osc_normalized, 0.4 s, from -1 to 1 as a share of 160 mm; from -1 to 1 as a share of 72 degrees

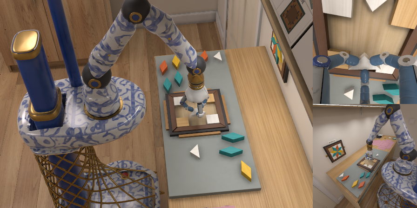R 436 -30 865, 1 0 -100, 94 -35 0, 24, tips 0 -21 132, 17 9 133, -17 10 133. Base. Camera 283 -1316 2230, 0 70 -71, 100 -6 -7

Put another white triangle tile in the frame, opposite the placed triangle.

[0.001, -0.154, -0.050, -0.002, 0.004, -0.097, 0.87, 0.000, 0.000, 0.000, 0.000, 0.000, 0.000, 0.000, 0.000, 0.000, 0.000, 0.000, 0.000]
